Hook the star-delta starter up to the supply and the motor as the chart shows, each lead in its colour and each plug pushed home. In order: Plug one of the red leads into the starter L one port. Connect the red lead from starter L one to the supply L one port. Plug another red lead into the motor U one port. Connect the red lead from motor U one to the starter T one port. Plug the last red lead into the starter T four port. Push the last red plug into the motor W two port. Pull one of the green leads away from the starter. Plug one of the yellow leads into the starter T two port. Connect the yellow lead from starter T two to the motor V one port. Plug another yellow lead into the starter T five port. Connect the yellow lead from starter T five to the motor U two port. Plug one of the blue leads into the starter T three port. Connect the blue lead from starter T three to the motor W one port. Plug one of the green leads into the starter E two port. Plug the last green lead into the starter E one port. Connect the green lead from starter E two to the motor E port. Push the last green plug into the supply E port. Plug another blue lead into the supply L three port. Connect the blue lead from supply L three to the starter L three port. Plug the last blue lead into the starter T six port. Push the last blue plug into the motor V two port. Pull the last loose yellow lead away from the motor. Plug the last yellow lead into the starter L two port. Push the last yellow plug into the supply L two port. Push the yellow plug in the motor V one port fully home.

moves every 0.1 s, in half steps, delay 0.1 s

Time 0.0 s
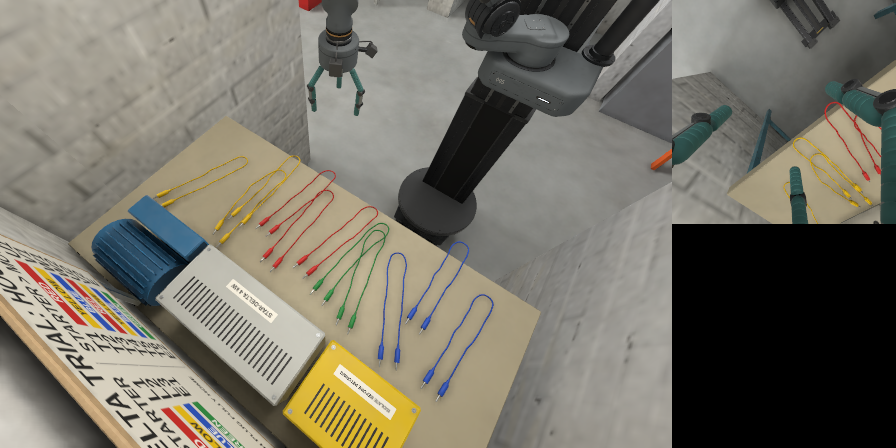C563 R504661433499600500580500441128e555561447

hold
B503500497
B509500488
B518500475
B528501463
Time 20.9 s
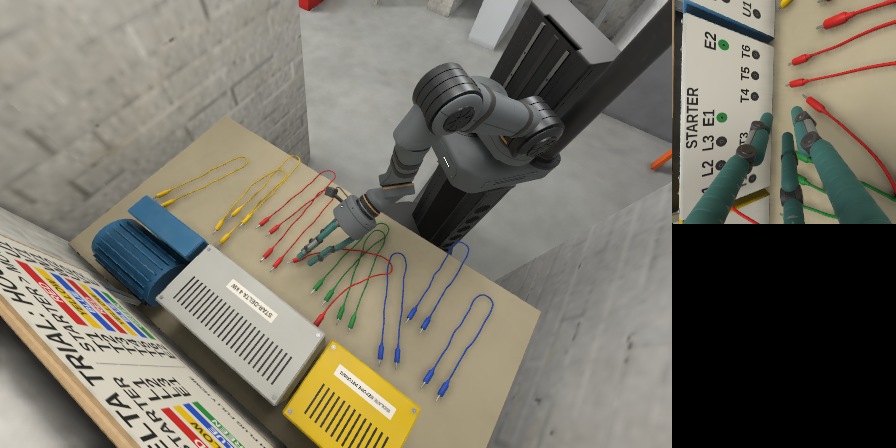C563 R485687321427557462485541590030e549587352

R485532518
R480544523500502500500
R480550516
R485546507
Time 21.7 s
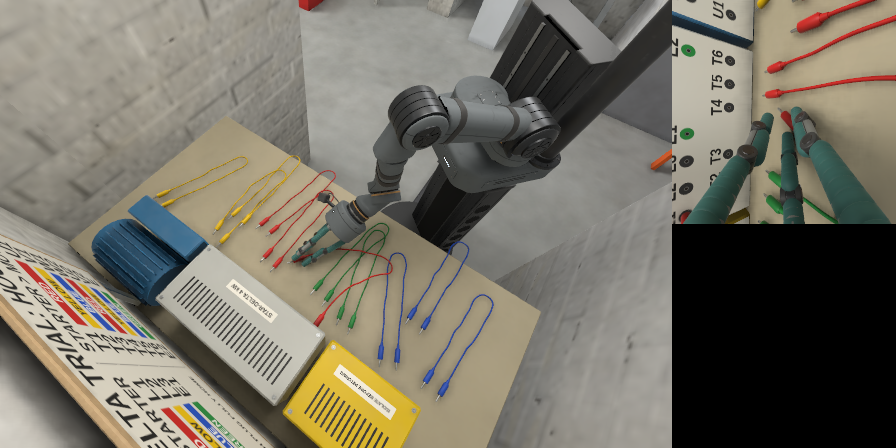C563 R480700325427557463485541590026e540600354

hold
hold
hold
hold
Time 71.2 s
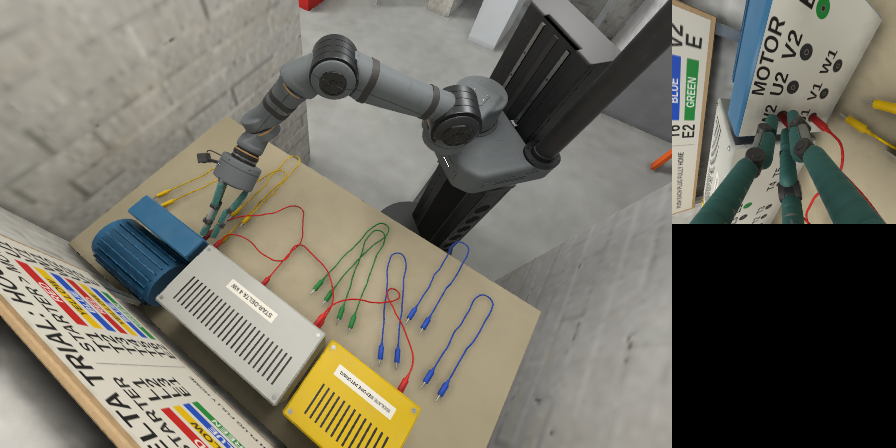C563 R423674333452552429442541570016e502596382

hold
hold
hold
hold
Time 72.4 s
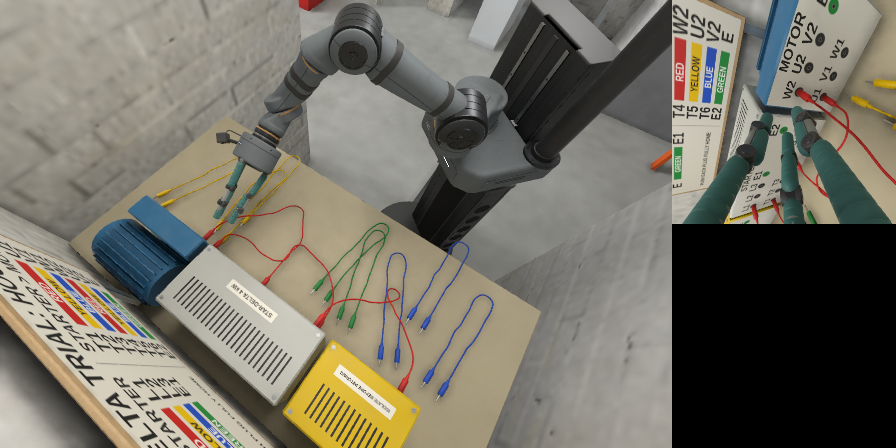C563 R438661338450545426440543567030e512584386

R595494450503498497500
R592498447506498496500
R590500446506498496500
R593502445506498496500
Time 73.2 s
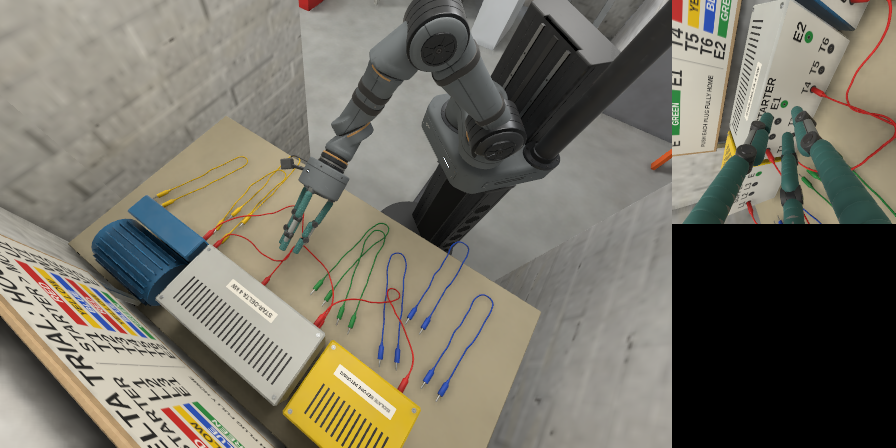C563 R479660317452552430442542570030e540570370

R576550458506500496500
R565570465
R551582475
R537584483503500499500
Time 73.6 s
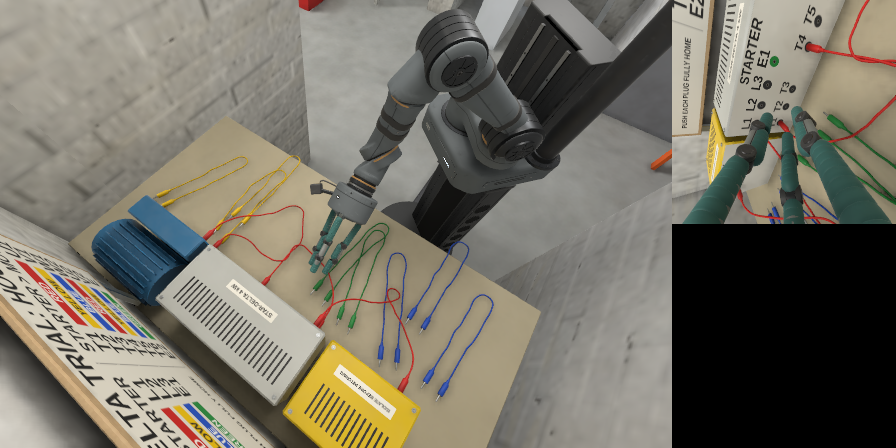C563 R495672308454556431443541571030e546573362

R527572490
R519554494
R512532496
hold
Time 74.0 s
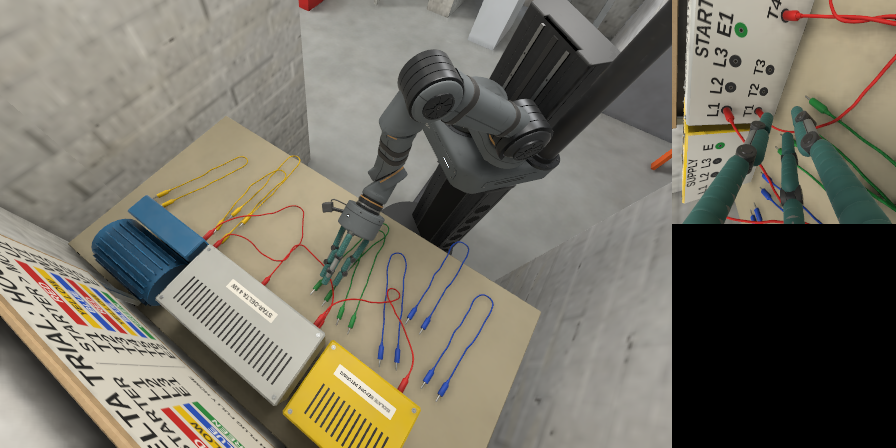C563 R500687306454556432443541572030e542586358

R500502500
hold
hold
R503484503501494498500
R509466505503488499500
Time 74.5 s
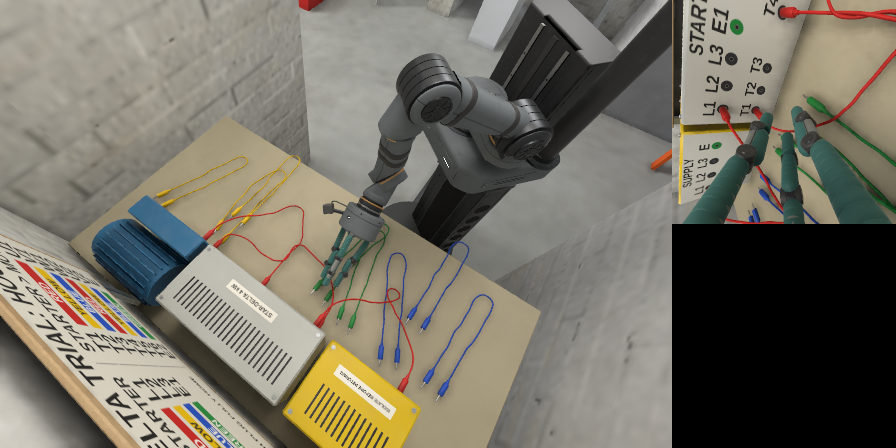C563 R500687306454556432443540572030e541587357

R511446510502480501500
R515432511502472501500
R517426518504468499500
R523426525504464499500
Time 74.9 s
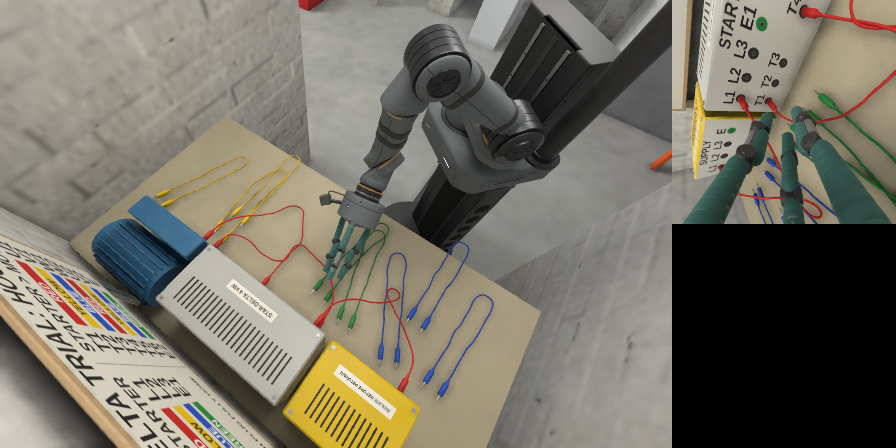C563 R503674308466558426432539562030e544572365

R533436534503464499500
R538450543502464501500
R545468553502462501500
R555480561503462499500
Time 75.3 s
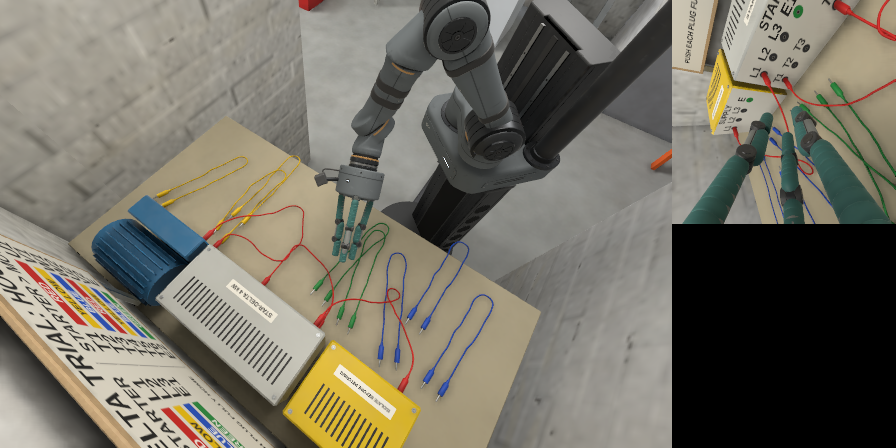C563 R511662317485561422418536544030e546563373

R559490569501464498500
R562496572501462498500
R563500574501462498500e488502540
R562504574503462499500
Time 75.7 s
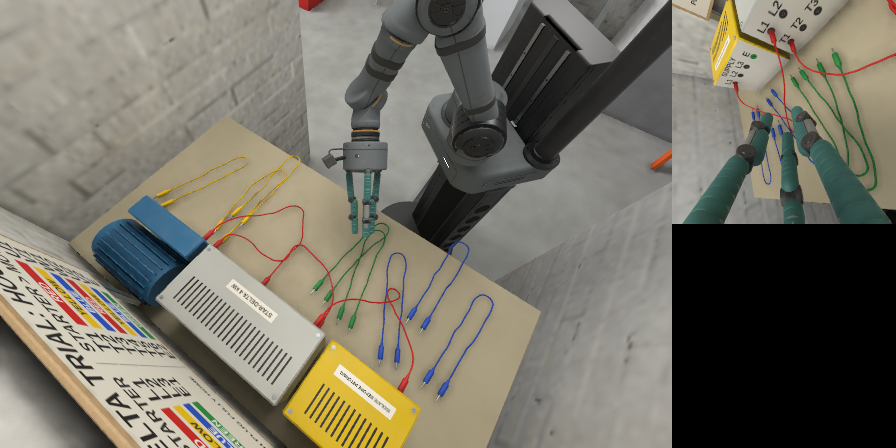C563 R523660332507562422409536521030e544561383

R562510567503462499500
R555520563503464499500
R548534557504464499500
R543544548506462500500
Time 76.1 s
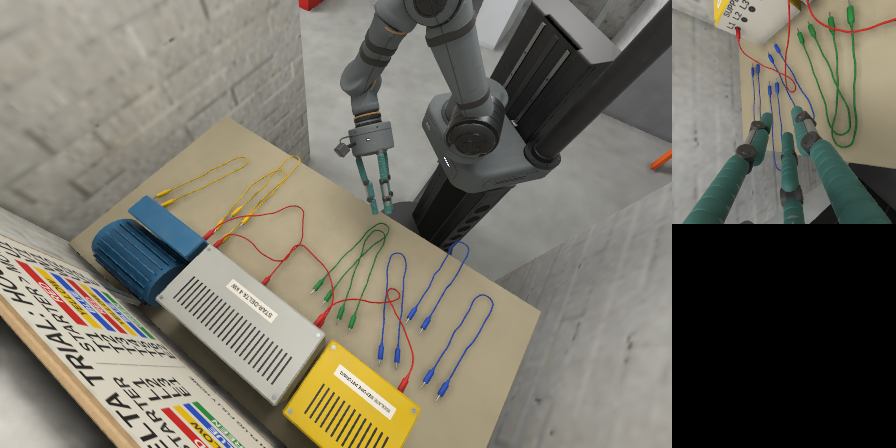C563 R535662345524563426406535499030e541563389

R538558543508462501500
R532568536508464501500
R526572528508466501500
R521570524509470503500
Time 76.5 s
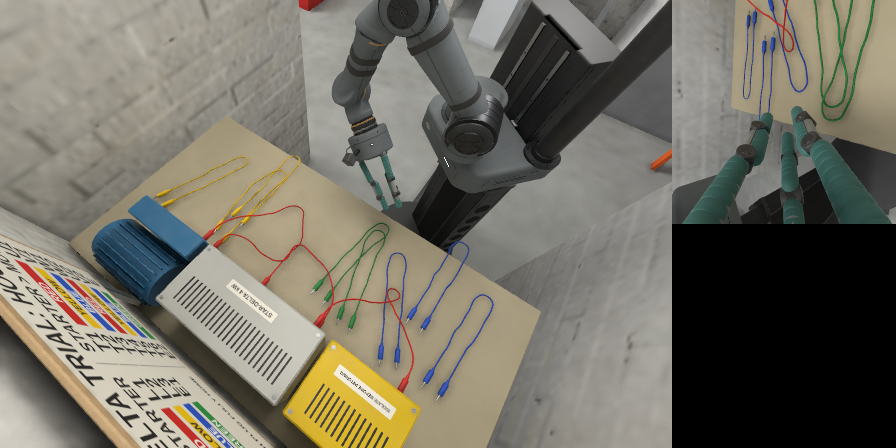C563 R544676355544566440411536473030e529574391

R516556516508478503500
R511538512506484502500
R504520508
hold
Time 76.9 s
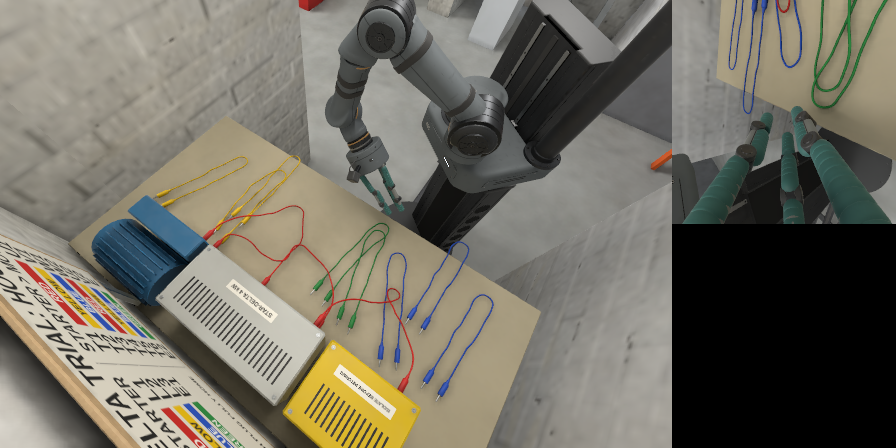C563 R546687359552569449415536462030e525579390

hold
hold
R491514489500500500488
R484530480
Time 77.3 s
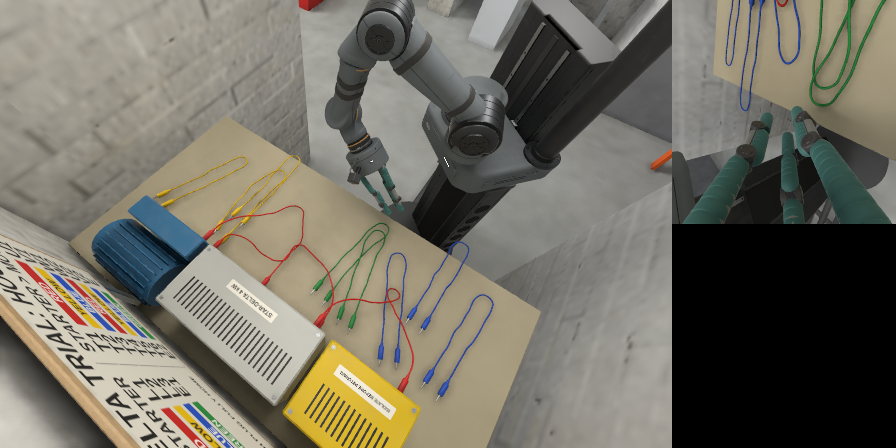C563 R546688359552570450415536461030e524581389

R484544473
R488552475501500503500
R496548482
R503534491e496532492
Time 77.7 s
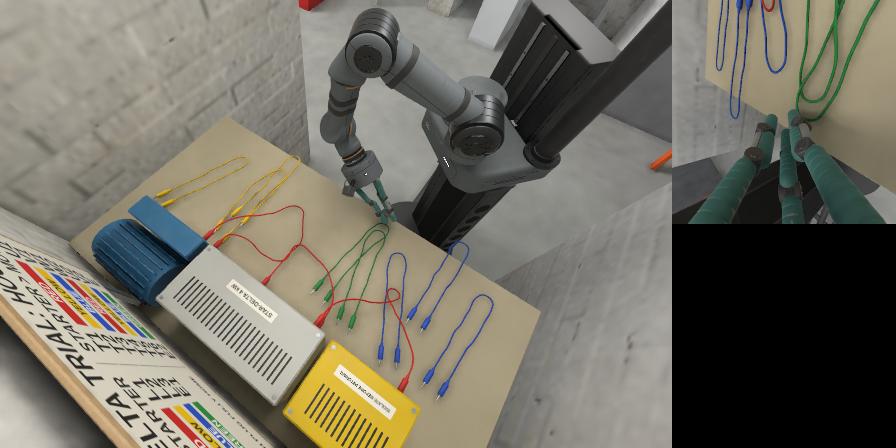C563 R543696354552569451415536461018e519588386

R503520497
R500508500499500502482
R500504500
R500506500
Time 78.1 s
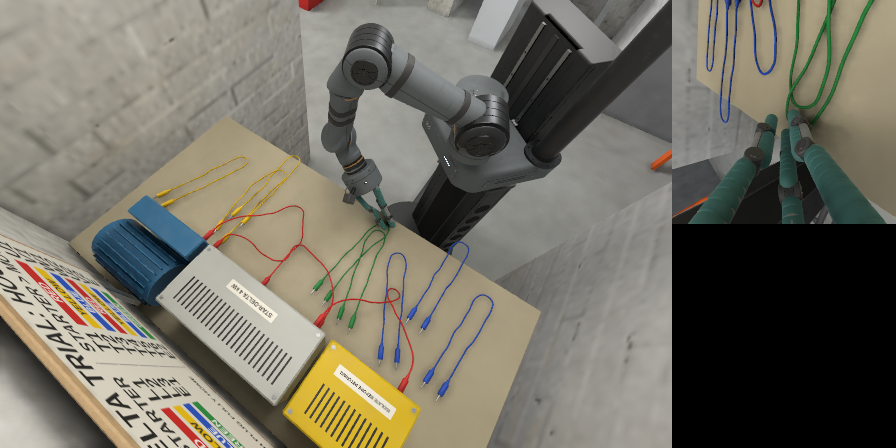C563 R544701352552570450415535461016e518593386

hold
hold
hold
R506492515
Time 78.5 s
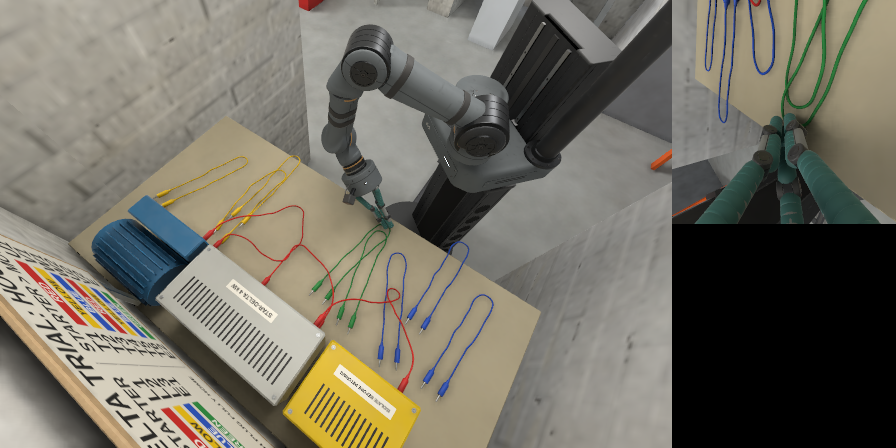C563 R544702352552570450415535461004e518593386

R512486534
R521488556
R527494570
R531498576
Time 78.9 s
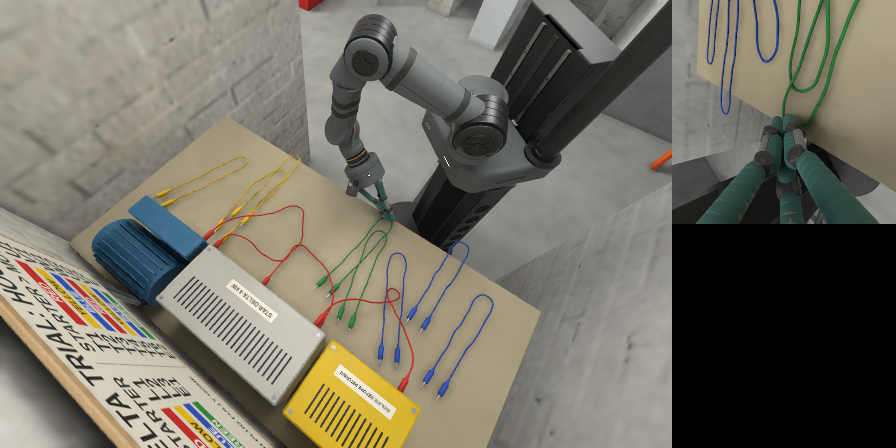C563 R547700361551570450414534461002e521590396

R530500574
R524502561
R517506544
R509504524
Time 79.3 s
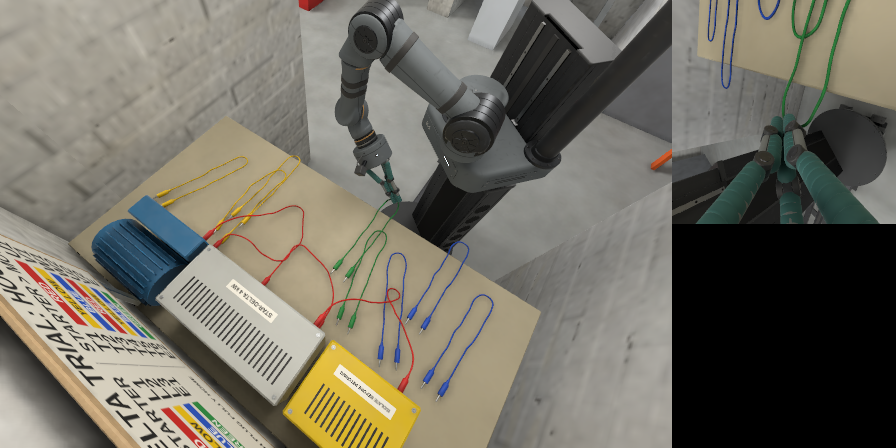C563 R553700376551570450414534461002e523591408

R502502507
hold
hold
R500500500500500500516
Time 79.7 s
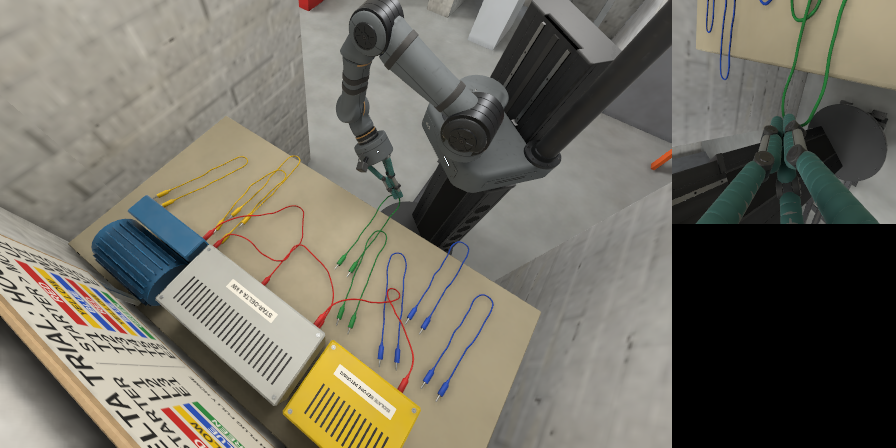C563 R554701378552570451415535461002e523591409

hold
hold
hold
hold
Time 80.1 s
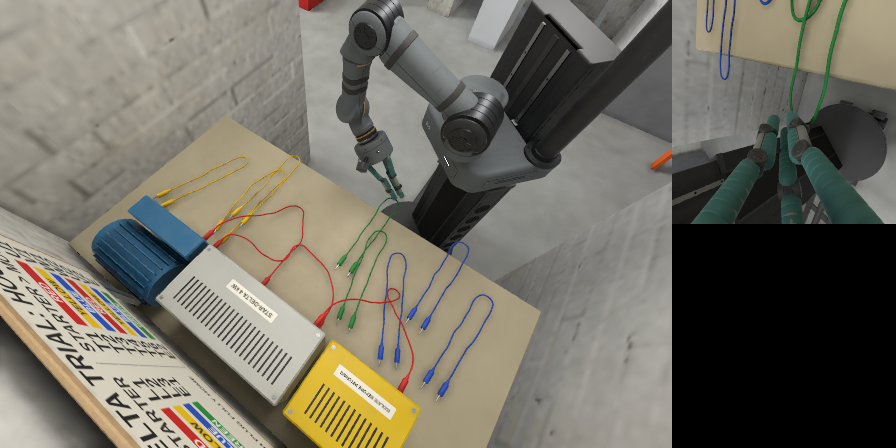C563 R554701378552570451415535461016e523591409

hold
R500496500
R497482503
R494466504e514470490
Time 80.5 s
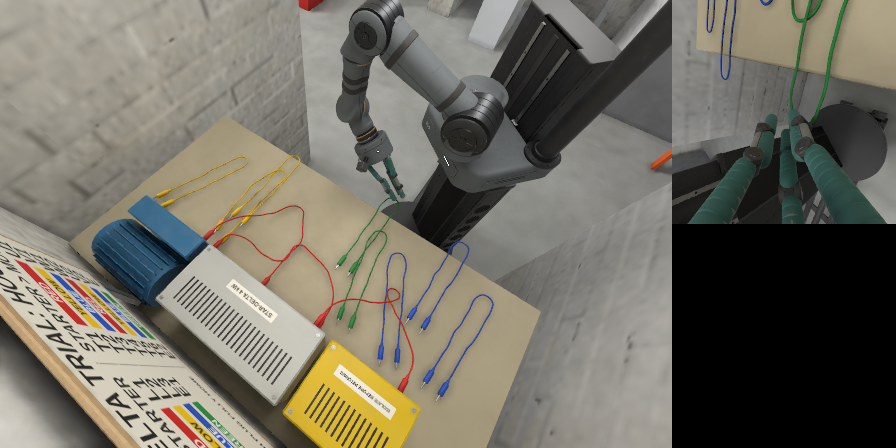C563 R554700378552570451415535461018e523591409

R492450506500502500500e518456489
R490436505498506499500e525450494
R483422501495516496500
R479410495491524495500
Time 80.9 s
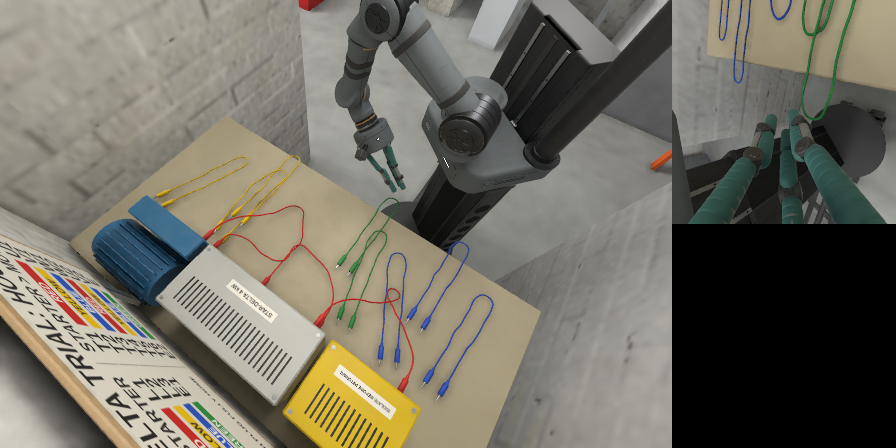C563 R551688379550570449414535464018e528581407

R473402491489530494500
R466404488489532494500
R453416484489534496500
R435432480487534495500
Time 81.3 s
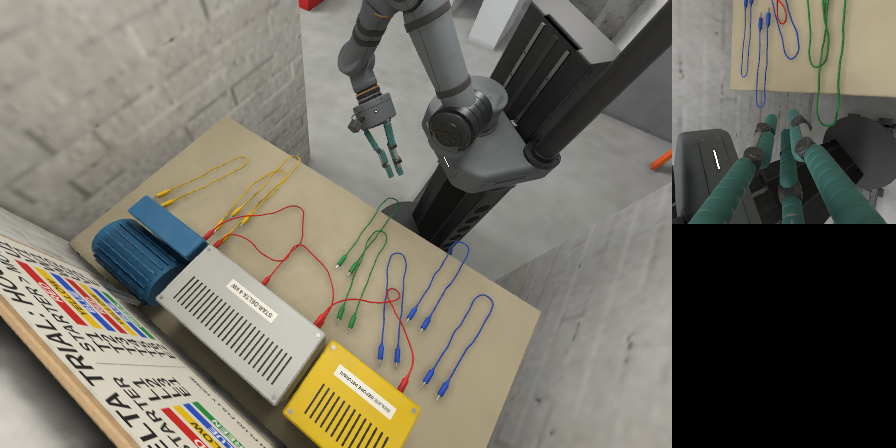C563 R543665376536565433408535484018e537565407

R415456475486534497500
R402476471488534498500
R395490468490534499500
R392498470489534501500
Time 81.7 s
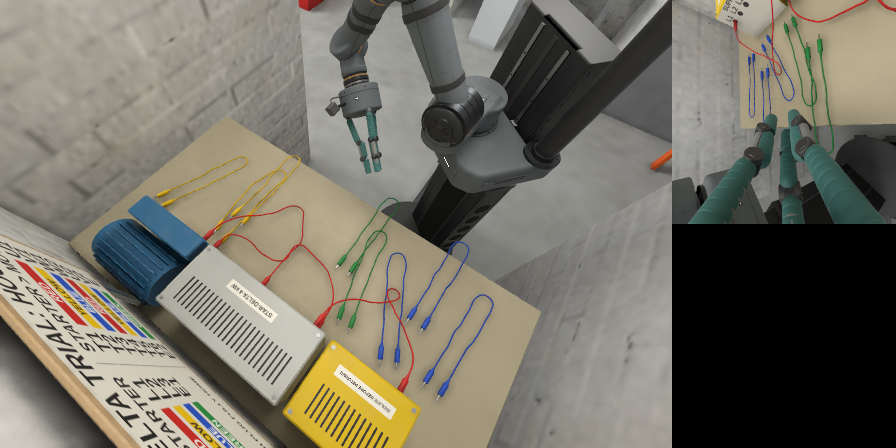C563 R523658370520560422407536504018e533565407

R392500470491534501500
R392502470491534501500
R394502470491534501500e477524494
R391502471493534502500
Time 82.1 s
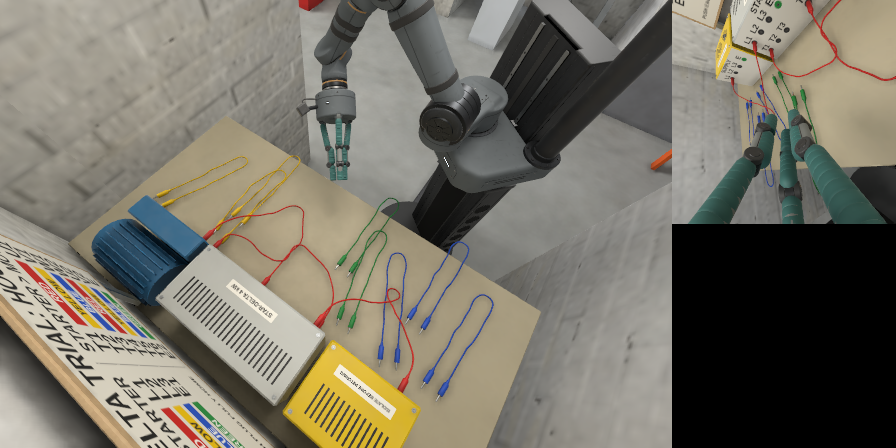C563 R503658364503555417410537521018e528568408

R392500470493534502500
R393500472493534502500
R391502473493534502500
R391502471493534502500
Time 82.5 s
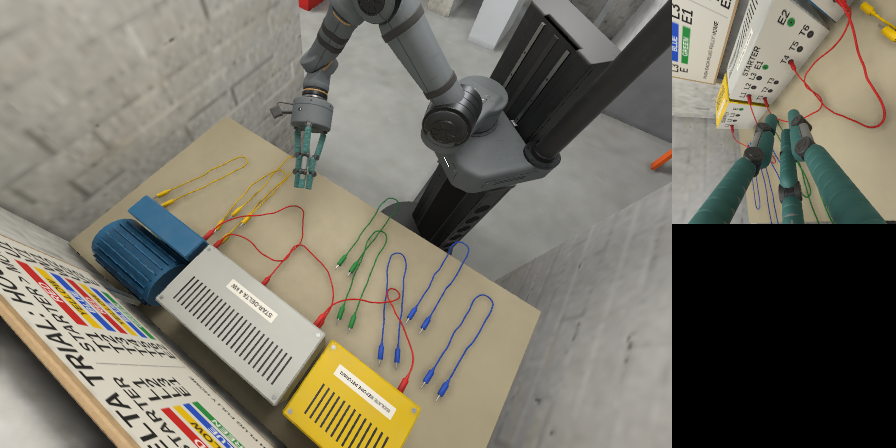C563 R477658357481550416418539542018e521573403

R392502470494534500500
R391502471494534500500
R391502473493534502500
R395506475493534502500
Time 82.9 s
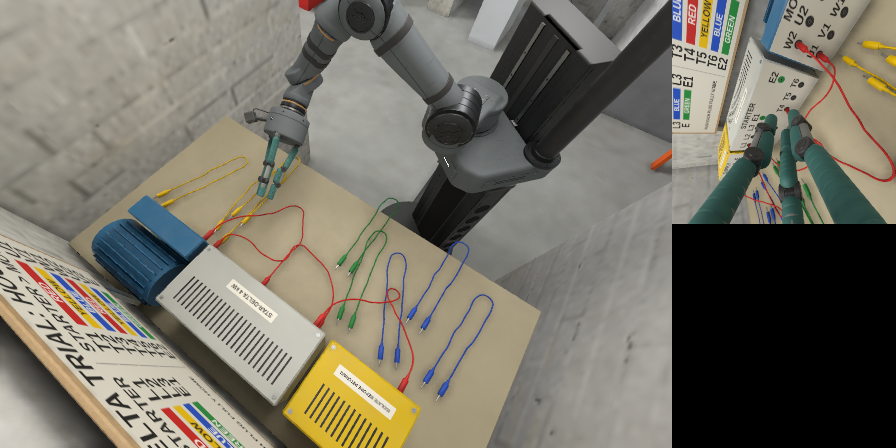C563 R453658351462546420430541558018e515577397

R401516475498532499500
R409528475503532497511
R424536481509530492500
R442538484513524487500
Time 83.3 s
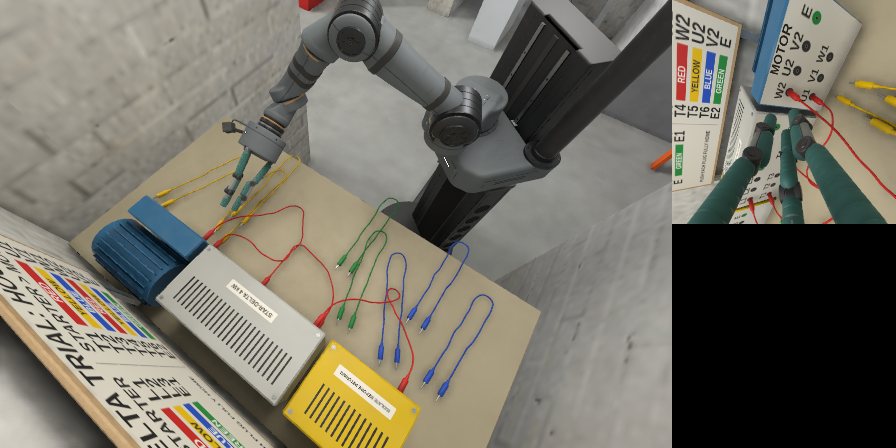C563 R434664345447549431445543572027e511582389

R459532490512518489500
R472526495511514493500
R486516497506508496500
R496504499503504499500
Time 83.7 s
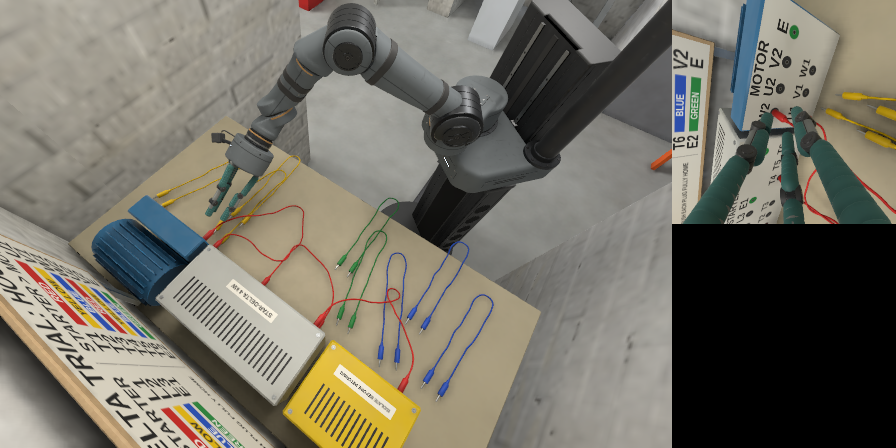C563 R428669344444556439454541579029e509584385

hold
R500500500
R496502501500500500478
R484508503
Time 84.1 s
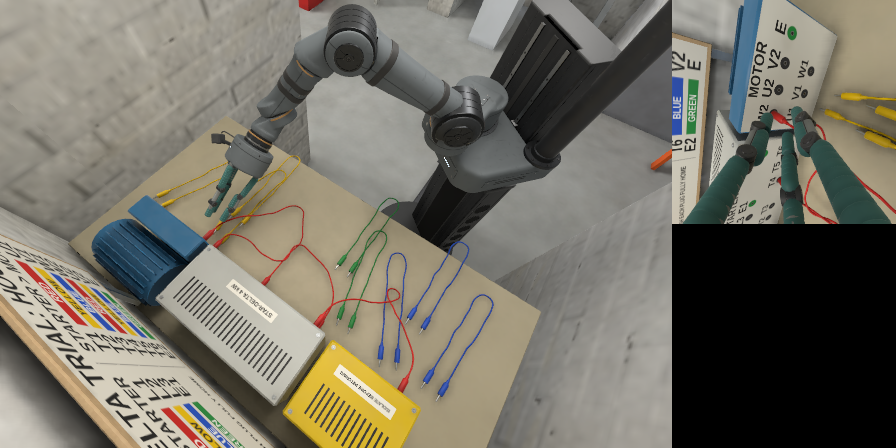C563 R428669344444557440455540580029e509584384

R472518507
R475538506
R482556502
R492566497500500500500
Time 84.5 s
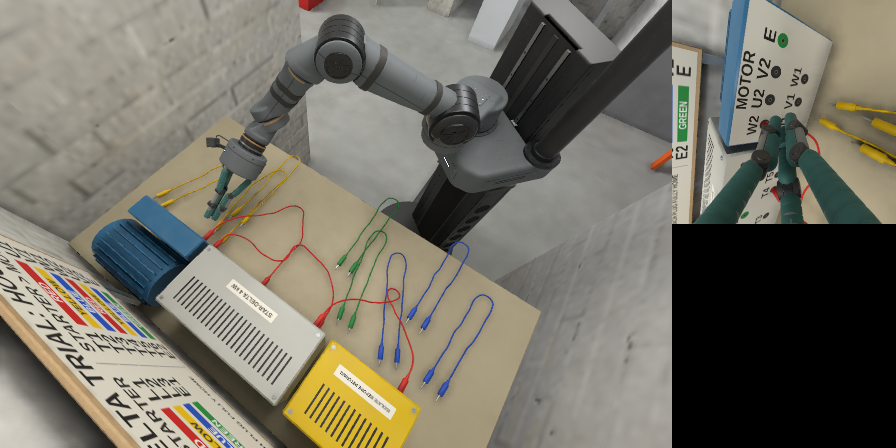C563 R423675345444557440455541580005e505589385

R497570497
R499570497
R501564496
R510542491e501534490
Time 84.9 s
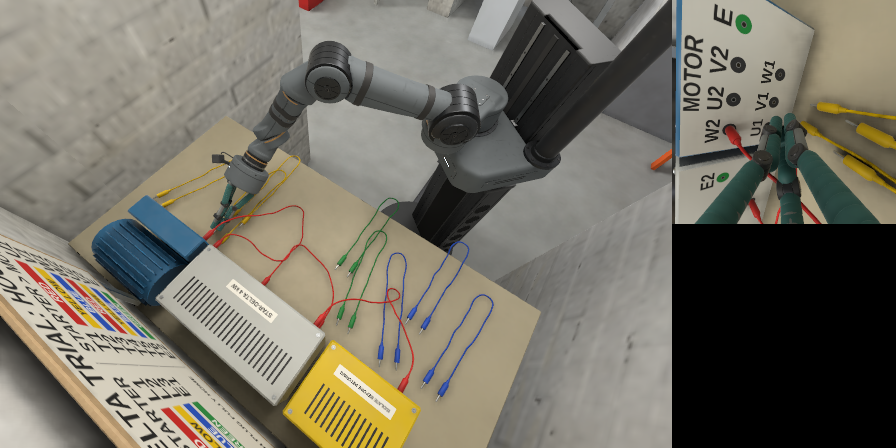C563 R422692344445557439455541579005e499604385

R515520486500500500525e511518487
R513506487
hold
hold
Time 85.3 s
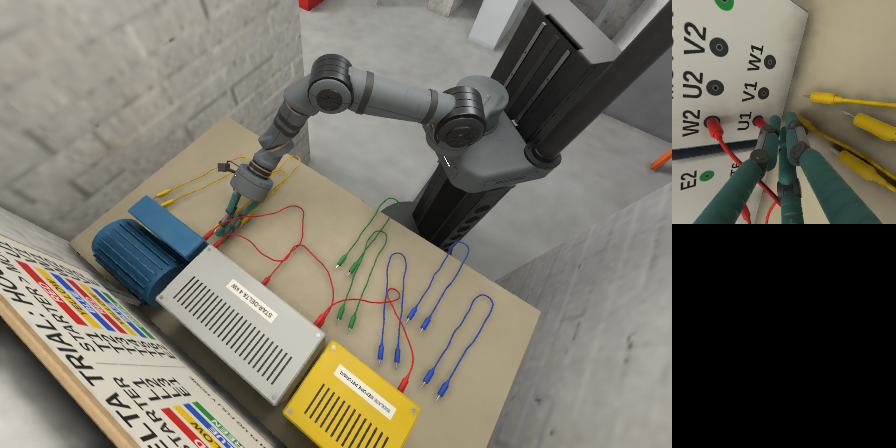C563 R424695342445557439455541579016e501606383

R499500502
hold
R500502500
R500512500
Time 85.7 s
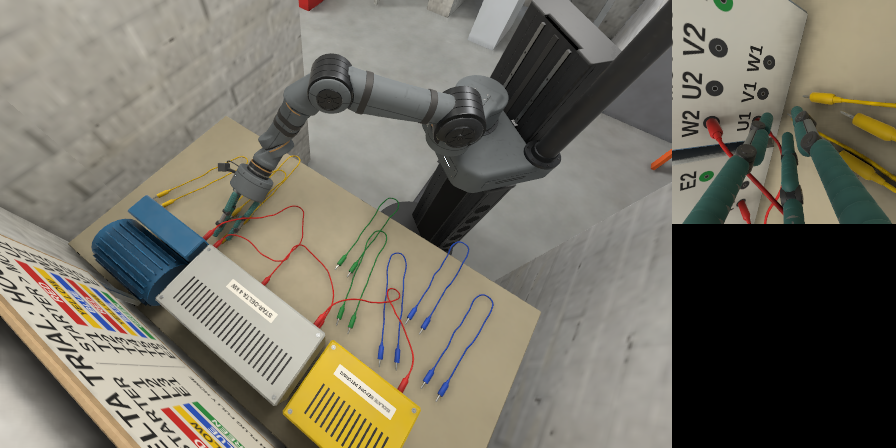C563 R424695342445557439455541579030e501606383

R500524500
R500528500
R500528500
R500516500
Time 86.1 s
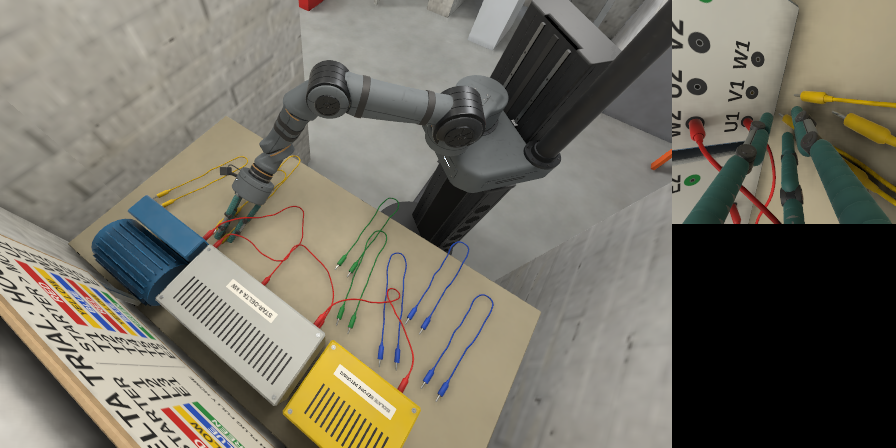C563 R424700342445557439455541579030e500609383

R500510500
hold
R500510500503502499490
R500510500503502499490
R500510500501500498490
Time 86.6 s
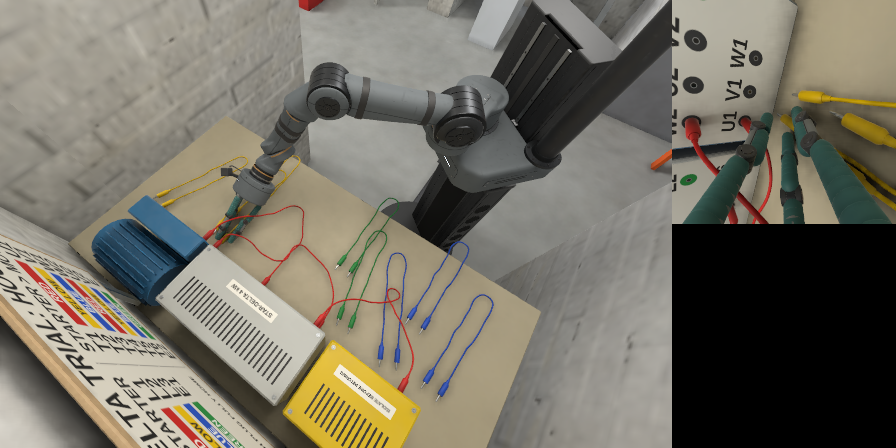C563 R424700342444556439455540579029e500611383

R495506502500500500477
hold
hold
hold
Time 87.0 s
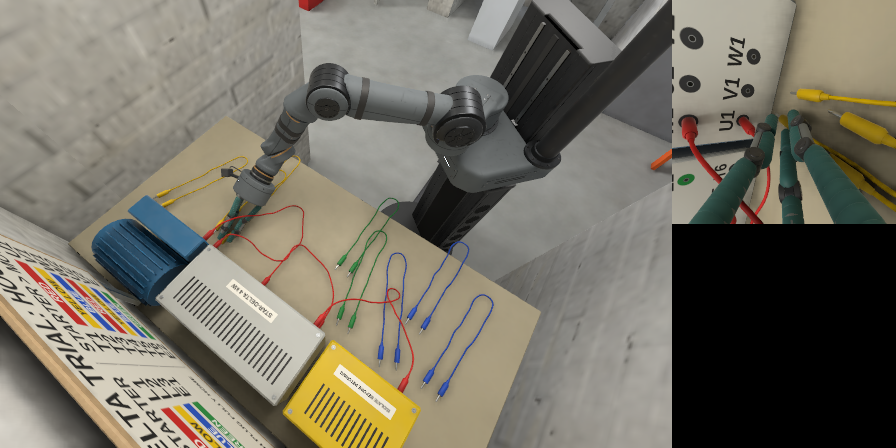C563 R424701342444556439454541579016e499611383

hold
hold
hold
hold
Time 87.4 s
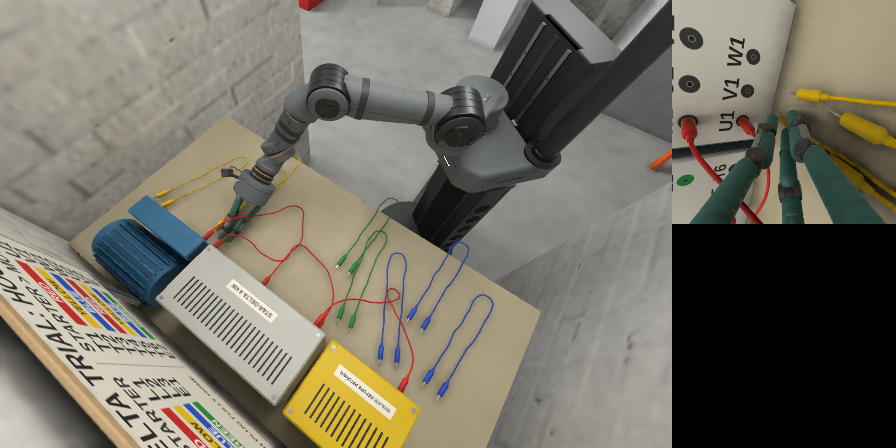C563 R424701342444557439454541579016e500611383

hold
R503496516
R510486533
R514472545
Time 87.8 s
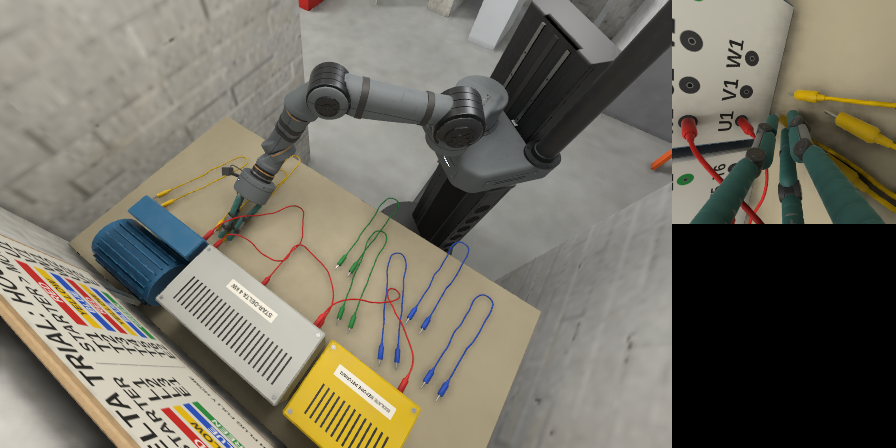C563 R424700344444557440455540580015e500611384

R518460546
R521442539
R522426529497500501500
R530412506492498506500
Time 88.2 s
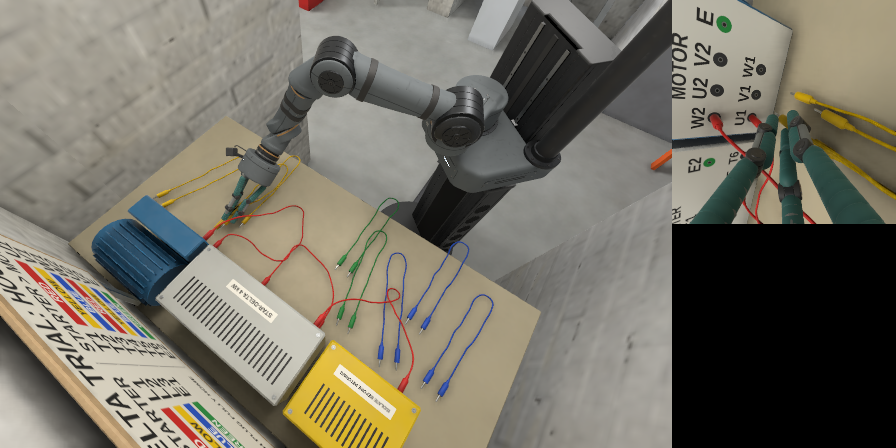C563 R428690354443556440455540580015e503601390

R535402484489498509500
R534398476489498509500
R534398474489498509500
R539402471488498511500
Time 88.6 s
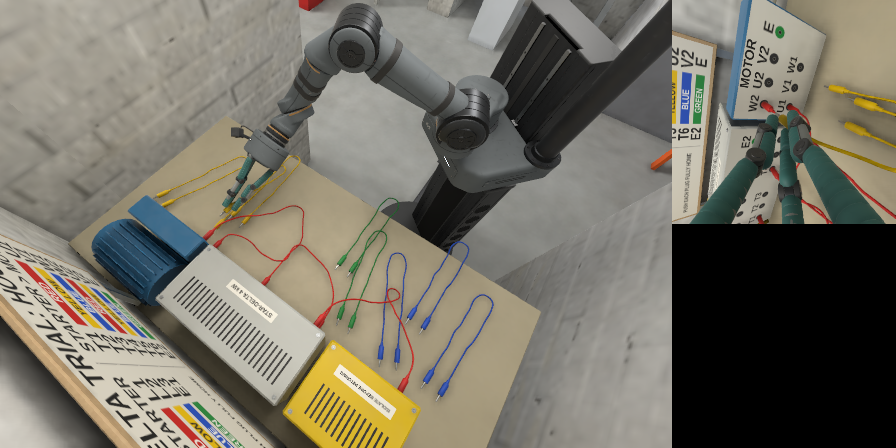C563 R436668351440548436452543577015e512587390

R548408466488496511500
R560424455
R571444446498498499500
R580466439504498495500
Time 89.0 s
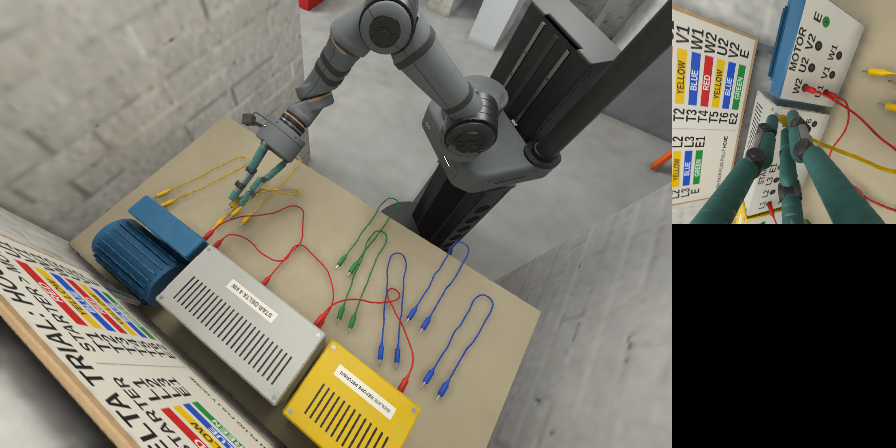C563 R448650343438541433449545574015e525574386

R583484435509498492500
R586496432510498491500
R586504432510498491500
R586514434509498492500
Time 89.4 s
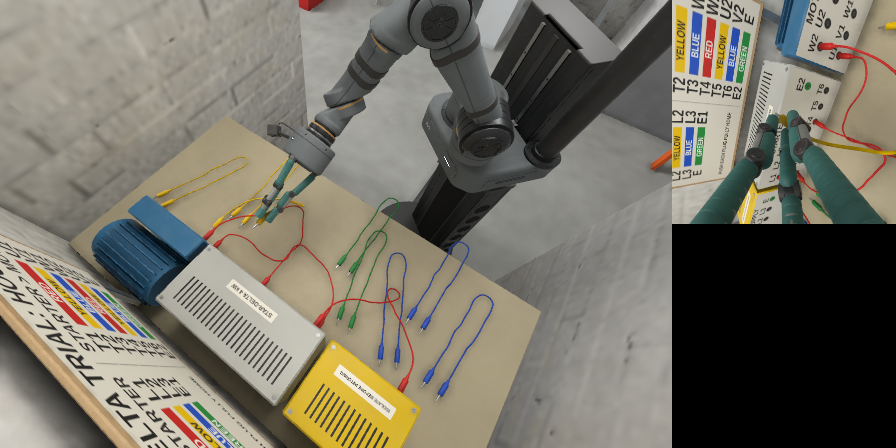C563 R468647328442549435451543576015e545562373

R585522438507498492500
R582532439507498492500
R574540445506500494500
R560548455506500496500e527520465
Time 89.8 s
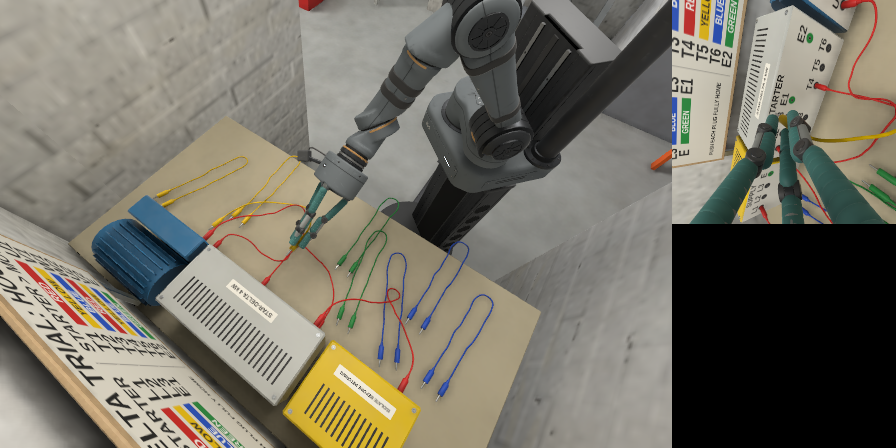C563 R486654314445555438453541578015e555561364

R545552467
R532556473
R522558478501500498500
R517560482
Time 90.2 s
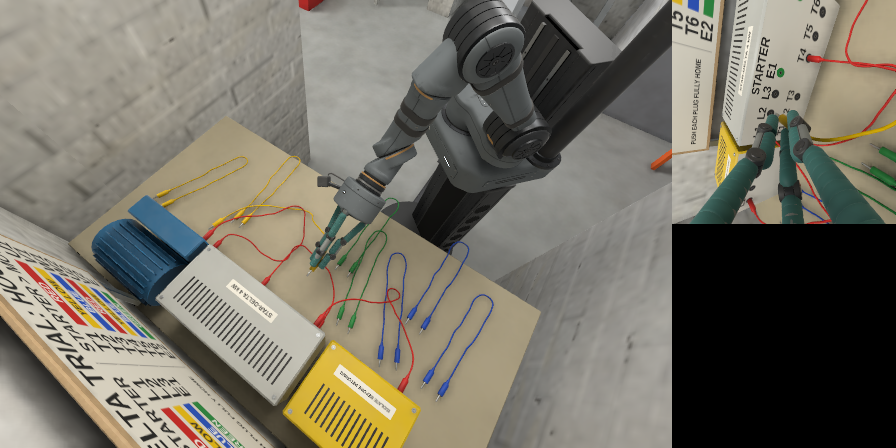C563 R493665309445557438453541578015e555567359

R516562484
R515564486
R514562484
R505554479
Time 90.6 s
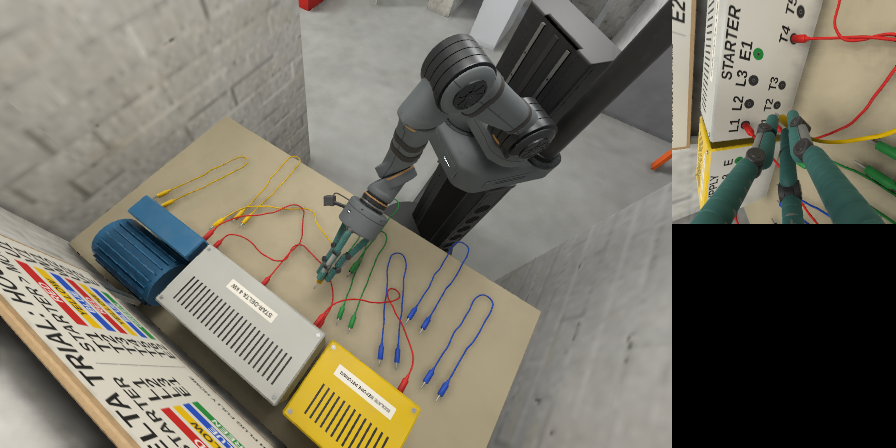C563 R497679305446557438453541578015e549577354

R496544473500498500500
R487532470
R481522470
R479514470
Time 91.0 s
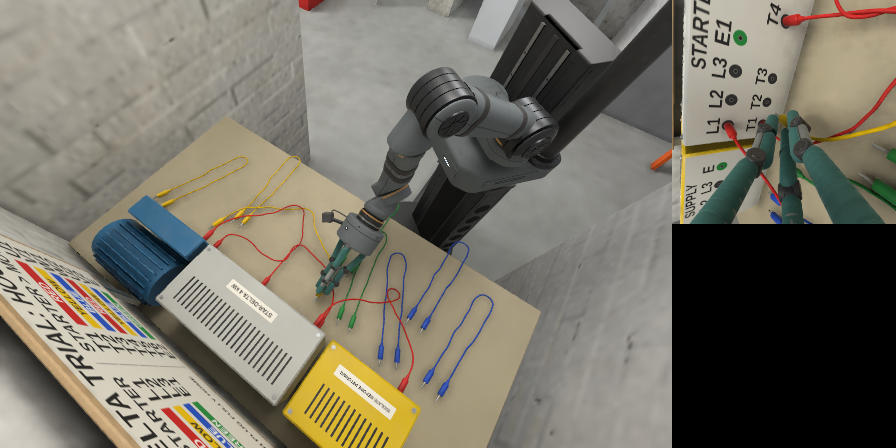C563 R494688298446557438453541578015e545588348

R477510469
R480510472
R482508477
R491502489
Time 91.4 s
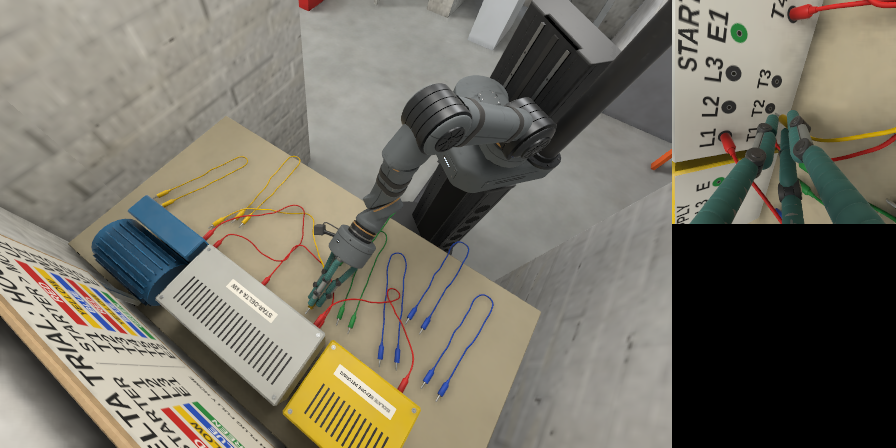C563 R490690292446557438453541578015e544591344

hold
hold
R500500500
hold
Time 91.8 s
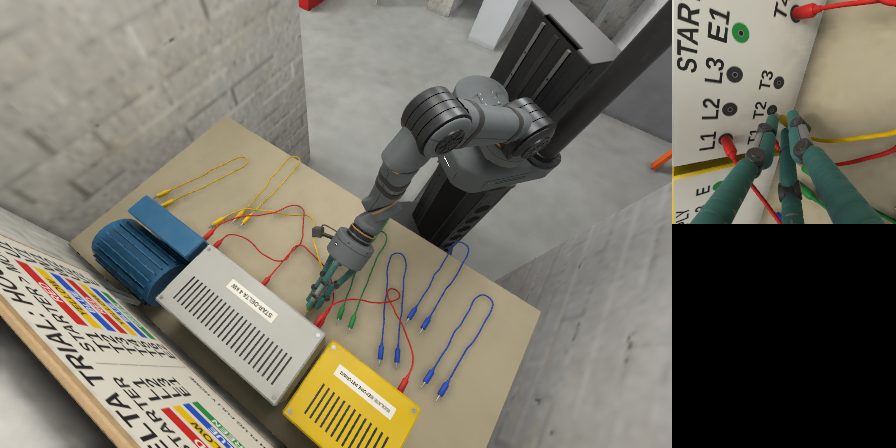C563 R490690291446557438453541578015e544591343

hold
R497500497
R492500491
R491500489
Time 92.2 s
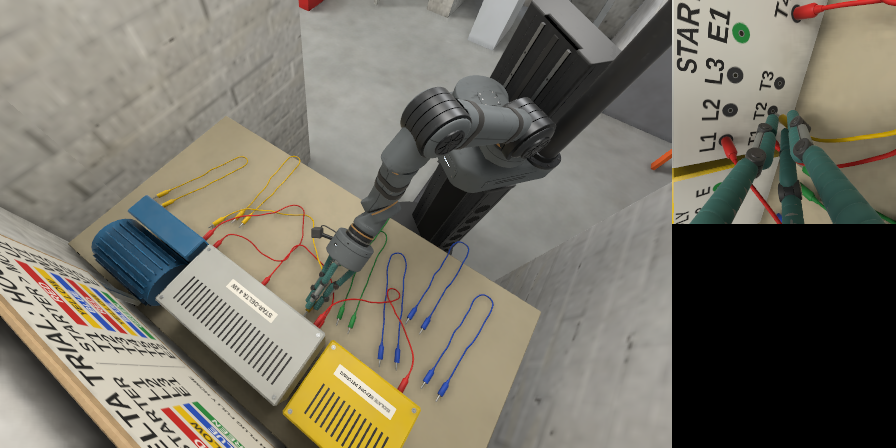C563 R489690291446557438453541578015e544591343

R492500491
R494500492
R496500494
R496500494
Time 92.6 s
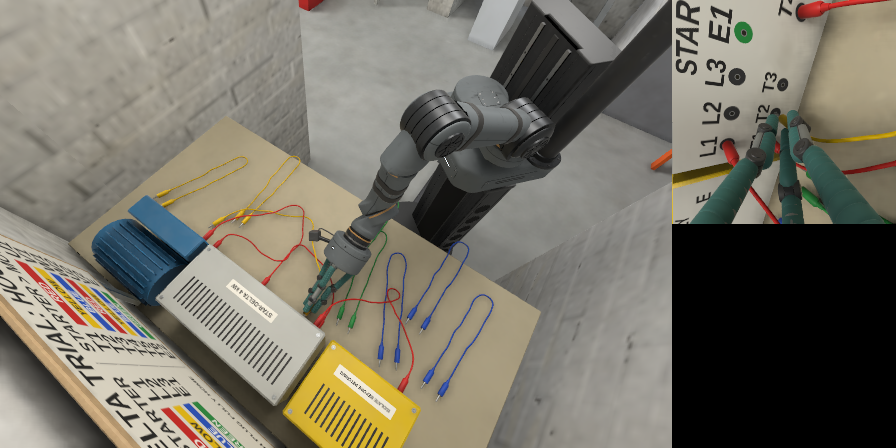C563 R488690289446557438453541578015e543592341

hold
R498500499
hold
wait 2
R499500497499500504500
